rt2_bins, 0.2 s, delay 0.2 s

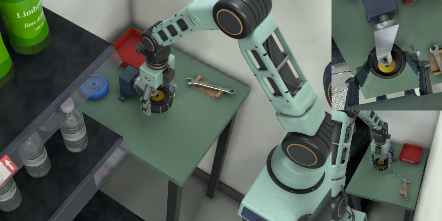R 494 -43 79, 0 -1 -100, 0 -100 1, 96. Camera 5 673 1287, 30 -47 -83, -83 -56 2

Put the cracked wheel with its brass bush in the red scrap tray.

0 108 128 130 129 129 128 94
